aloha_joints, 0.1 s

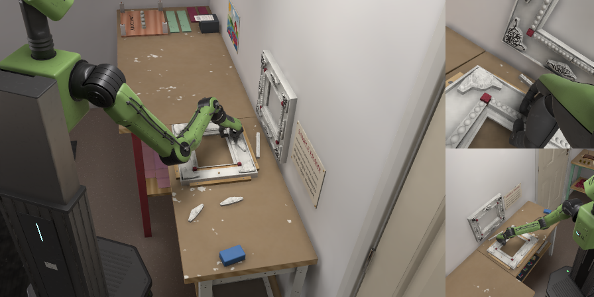R joints 12 32 84 -74 64, 520 -483 24, 8 4 -100, 45 -89 0, 8, tips 18 31 106, 18 62 108, 6 44 65, -10 43 57. Torso joints 726. Base. Camera -890 -804 1171, 74 19 -64, 27 -96 3
[0.214, 0.560, 1.459, -1.293, 1.110, 0.08, 0.018, 0.031, 0.106, 0.018, 0.062, 0.108, 0.006, 0.044, 0.065, -0.010, 0.043, 0.057, 0.726, 0.000, 0.000, 0.000]

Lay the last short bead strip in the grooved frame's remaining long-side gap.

[0.225, 0.563, 1.472, -1.322, 1.095, 0.01, 0.018, 0.036, 0.106, 0.018, 0.058, 0.108, 0.006, 0.043, 0.074, -0.010, 0.040, 0.066, 0.726, 0.000, 0.000, 0.000]
